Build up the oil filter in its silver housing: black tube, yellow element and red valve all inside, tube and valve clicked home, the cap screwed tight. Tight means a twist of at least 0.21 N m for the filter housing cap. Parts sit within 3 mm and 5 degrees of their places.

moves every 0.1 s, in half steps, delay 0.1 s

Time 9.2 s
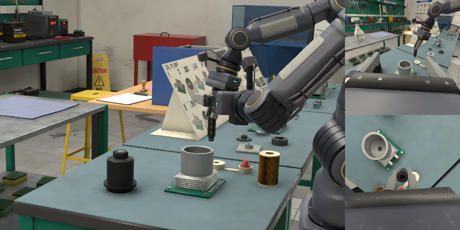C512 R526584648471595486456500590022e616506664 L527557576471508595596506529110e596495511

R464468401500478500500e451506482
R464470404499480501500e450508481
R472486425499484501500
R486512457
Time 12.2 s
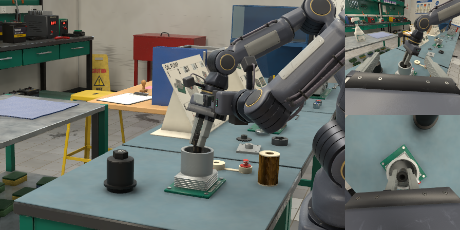C512 R517599624473594480440500580022e600511660 L527557576471508595596506529110e596495512

hold
hold
hold
R503498500
R501496501
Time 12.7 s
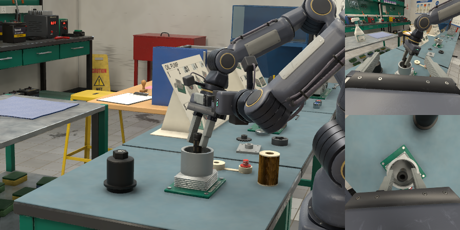C512 R517598624473594480440500580044e600510660 L527557576471508595596506529110e596495512

R503478500
R506454500500502500500
R511430502
R523422505500504500540
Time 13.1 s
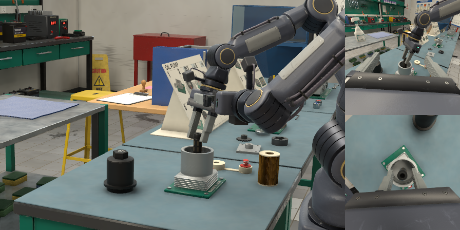C512 R517592624473594480441500581044e604508659 L527557576471508595596506529110e596495512

R554454512500506500540
R586498519501506499540
R603524524500508497540
R606528524500508497534
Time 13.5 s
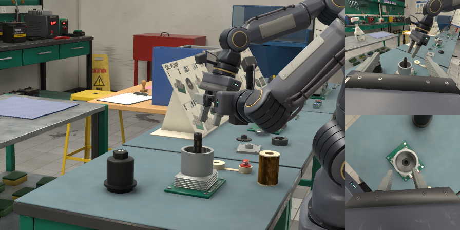C512 R530585627473594482444500583061e619502658 L527557576471508595596506528110e596495511

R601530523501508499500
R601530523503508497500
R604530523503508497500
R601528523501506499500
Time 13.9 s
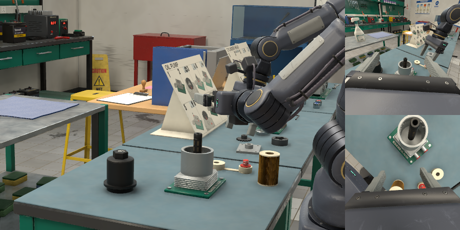C512 R551591632473595484449500586087e637498654 L527557576471508595596506528110e596495511

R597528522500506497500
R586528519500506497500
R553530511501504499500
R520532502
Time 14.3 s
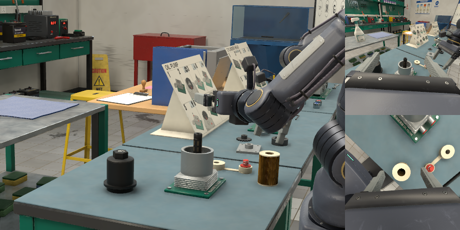C512 R570598637473595486454500589087e650497648 L527557576471508595596506528110e596495511

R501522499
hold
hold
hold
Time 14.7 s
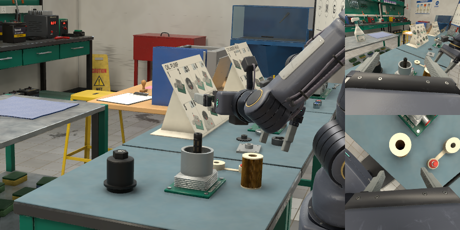C512 R571601637473595486454500589087e648497650 L527557576471508595596506529110e596495511

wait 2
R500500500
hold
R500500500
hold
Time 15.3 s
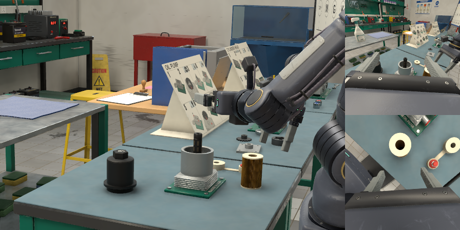C512 R571601637473595486454500589087e648497650 L527557576471508595596506529110e596495511

hold
R483500489500496500500
R462500479500492500485
R442506471500486500500
R435514467499484501500e415516541
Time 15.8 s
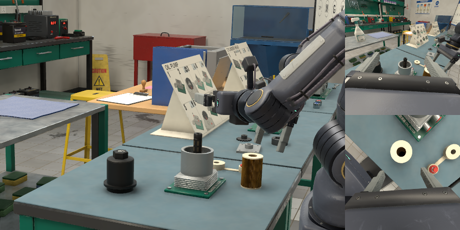C512 R564602633474595485449500586086e639498654 L527557576471508595596506529110e596495511

R446534469499488501500e414520537
R467550480
R483550487
R491534492e460506496
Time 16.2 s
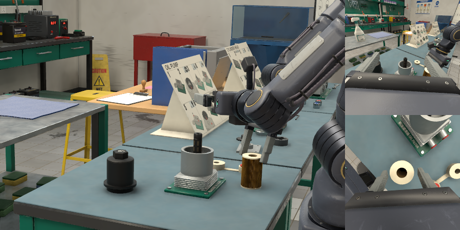C512 R555611629475595483444500583072e623501660 L527557576471508595596506529110e596495511

R498518496e478500491
Re494498495
hold
R503498500500500500478
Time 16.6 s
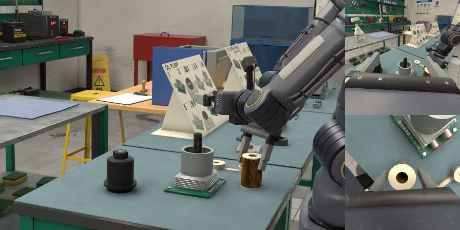C512 R555613628475595483444500583072e620501659 L527557576471508595596506529110e596495511

hold
hold
hold
hold
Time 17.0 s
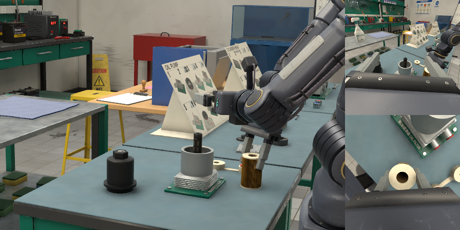C512 R555613628475595483444500583055e620501659 L527557576471508595596506529110e596495511

hold
R500498500500500500494
hold
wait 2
R503474500
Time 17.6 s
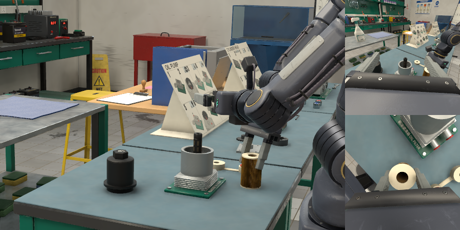C512 R554613628475595483444500583055e620502659 L527557576471508595596506529110e596495511

R501446499
R496418499500498500500
R490400499
R477394498
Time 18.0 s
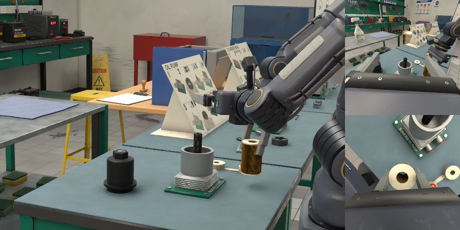C512 R553598628475595483444500583055e631499656 L527557576471508595596506528110e596495511

R462394494500498500500
R440410491
R420422492500498500500
R408442491500498500500
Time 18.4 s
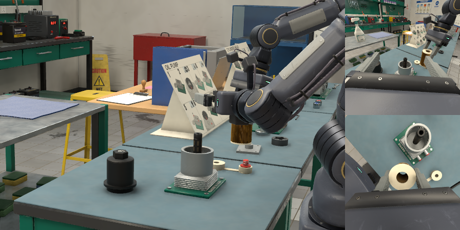C512 R541578627475595483443500582055e628498655 L527557576471508595596506529110e596495511

R399456491500498500500
R398464490
R406472489501498501500e412528501
R436496493
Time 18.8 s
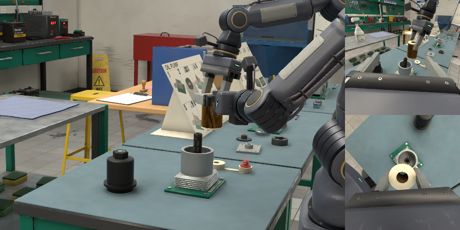C512 R520570625476596482441500581055e609503655 L527557576471508595596506529110e596495511

R470520497
R490518499
hold
hold
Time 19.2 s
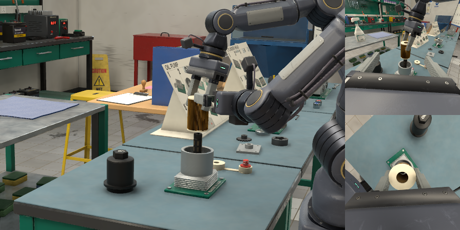C512 R516573624476595483441500581055e605505655 L527557576471508595596506529110e596495511

hold
hold
hold
R504500501
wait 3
R506508500497500500500
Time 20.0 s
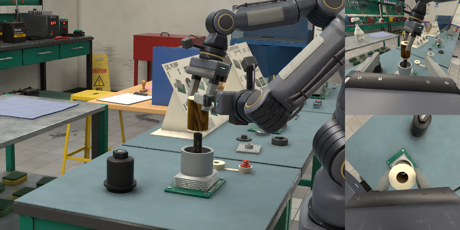C512 R516573625476595483441500581055e605505655 L527557576471508595596506529110e596495511

R507522498
R507534498
R504542498
R503556500
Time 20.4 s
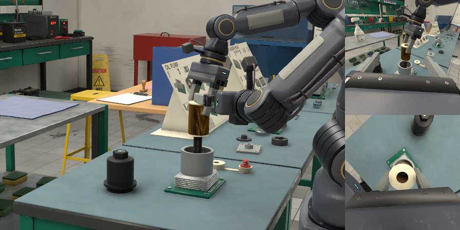C512 R517579624476595481441501581055e605506656 L527557576471508595596506529110e596495511

R503570500
R503570500
R503564500
R503544500
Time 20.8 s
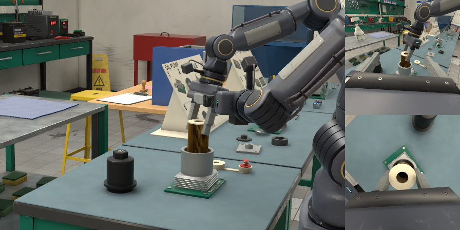C512 R517593624476595481441501581055e600508657 L527557576471508595596506529110e596495511

R503528500
R503512500
hold
hold
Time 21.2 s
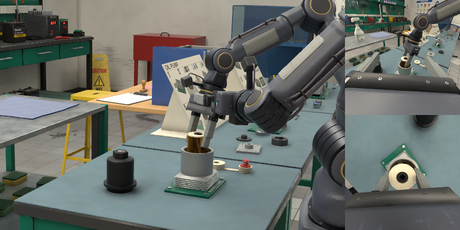C512 R517598624475595481441501581055e599509657 L527557576471508595596506529110e596495511

R503500500500500500521
hold
hold
hold
hold
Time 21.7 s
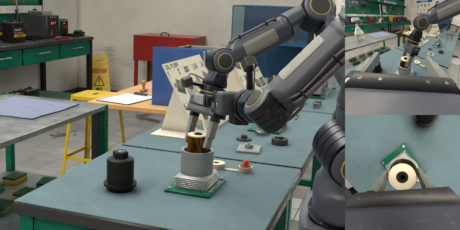C512 R517598624475595482441501581076e599509657 L527557576471508595596506529110e596495511

hold
R503486500 L497502503496500499490
R503464500500502500500e513496504 L486506509490498496500
R507440504500504500500 L474512517483496492500
R516426515500508500500 L464518524474496487500
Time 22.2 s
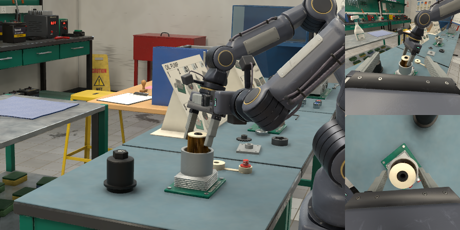C512 R517594624475595482442501581076e602508658 L525558577471513595596505529102e596495511

R535446530500512500470 L457522529468494484500
R558496549500516500500 L453524527468492484500
R575536564500518500500 L453526527468492484500
R579550568500518500500 L452530529465494484500
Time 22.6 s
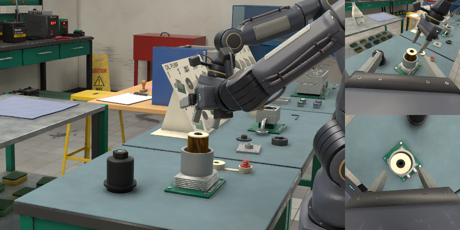C512 R526588632474595484450501587074e614503658 L515563583470536588595501532100e590495510

R579550568500518500500 L452530529465494484500
R576548565500520500500 L452530529468492484500
R577546564500520500500 L452530529470492486500
R577546564500518500500 L450530527470492486500
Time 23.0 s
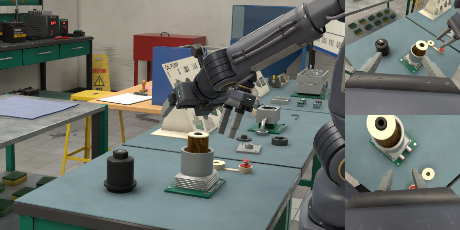C512 R542598646471595488463501593046e626501659 L504570590472559575593498536100e576496509

R576548565500518500500 L449532529468494484500
R575546564500518500500 L447532530465494484500
R556542546500514500500e519504512 L449532529465492484500
R526540524e494510519 L449532529467490486500e420518560
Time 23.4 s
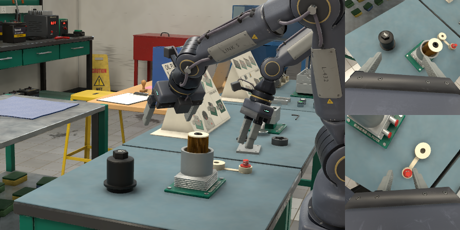C512 R557608659469595491475501597046e634501660 L493577597477578558592497540100e556501513

R505532507501502499500e479510516 L449532529467492486500
L449530532467494486500
L449526532467492486500
L450524536467492486500
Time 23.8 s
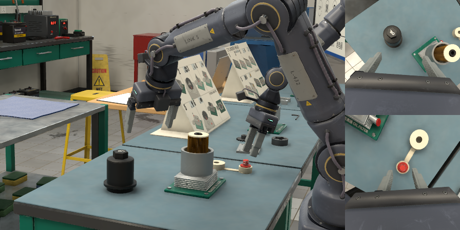C512 R558614661470595492477500597046e631502662 L482584603484592537589497546100e540506529

L452522537468494484500
R501500499 L453520539468494484500
L456524538470494486500
L460532537473494488500
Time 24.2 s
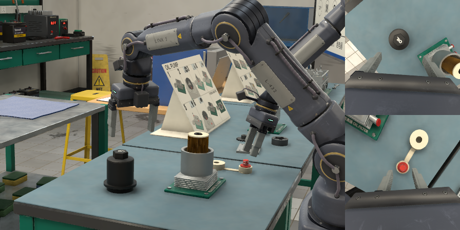C512 R558614661470595493477500597046e631502662 L472588612495599513586498550100e528519551

L473538527478496491500
L486540512487498496500
L496528502
L500512497
